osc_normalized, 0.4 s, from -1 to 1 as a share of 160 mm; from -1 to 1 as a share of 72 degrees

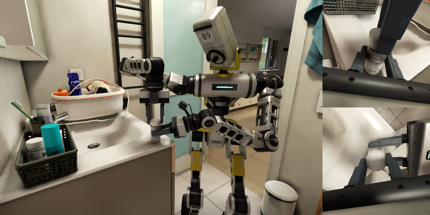R 371 -287 90, 0 0 -100, -17 99 0, 41. L 372 -288 43, 14 -96 -26, -99 -14 0, 37. Camera 955 -129 297, -94 -22 -25, -22 98 -2

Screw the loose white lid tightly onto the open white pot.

[0.000, -0.001, -0.018, 0.002, 0.005, -0.373, 0.44, 0.000, 0.000, 0.000, 0.000, 0.000, 0.000, 0.51]
